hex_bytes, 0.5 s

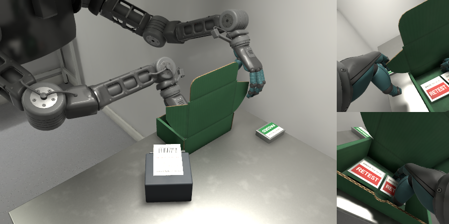R 58 613 707, 1 100 0, 63 0 -78, 70, tips 15 4 125, 21 90 125, 4 88 125, -12 90 122. L 241 493 790, -13 98 -12, -62 1 78, 64, tips 15 -8 125, 21 -87 125, 4 -87 125, -12 -88 122. Camera 630, 0 60 80, 100 0 0

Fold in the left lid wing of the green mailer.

8017FB80E80080080041A80080080080080080080681B8028008008008BFAA78458008008005378008008007FF80C7FE800800800800800800
